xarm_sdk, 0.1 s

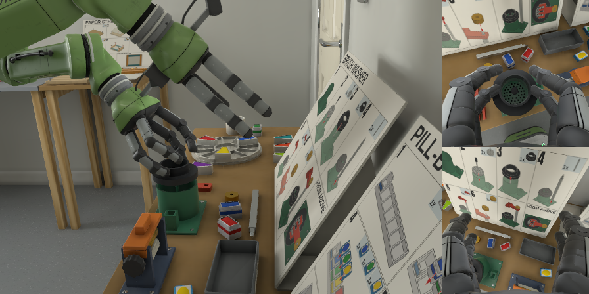R 661 -109 1036, 68 21 -71, 29 -96 0, 126, tips 18 -74 147, 18 74 147, -18 74 147, -18 -74 147. L 537 -4 916, 67 -21 -71, -30 -95 0, 38, tips 18 27 147, 18 -27 146, -18 -32 147, -18 32 147. Base. Camera 711 -725 1197, -12 93 -34, 99 11 -5
right.set_servo_cartesian([661.4, -109.1, 1036.3, -179.9, -45.0, 17.0])
right.set_gripper_position(850)
right.move_thumb(18.4, -74.0, 146.6)
right.move_index(18.4, 73.9, 146.6)
right.move_middle(-18.4, 73.8, 146.7)
right.move_ring(-18.4, -73.8, 146.7)
left.set_servo_cartesian([537.1, -4.0, 915.6, 180.0, -44.9, -17.6])
left.set_gripper_position(254)
left.move_thumb(18.4, 27.0, 146.6)
left.move_index(18.4, -26.6, 146.2)
left.move_middle(-18.4, -31.5, 147.1)
left.move_ring(-18.4, 31.6, 147.0)
base.move(0.0, 0.0, 0.0)

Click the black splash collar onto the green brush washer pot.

right.set_servo_cartesian([661.2, -109.2, 1036.4, -180.0, -45.0, 17.0])
right.move_thumb(18.4, -73.8, 146.7)
right.move_index(18.4, 73.6, 146.7)
right.move_middle(-18.4, 73.6, 146.7)
right.move_ring(-18.4, -73.6, 146.7)
left.set_servo_cartesian([538.0, -4.1, 900.9, 179.9, -45.0, -17.6])
left.set_gripper_position(255)
left.move_thumb(18.4, 26.6, 146.7)
left.move_index(18.4, -26.5, 146.7)
left.move_middle(-18.4, 0.5, 136.1)
left.move_ring(-18.4, -0.4, 136.0)
base.move(0.0, -0.1, 0.0)
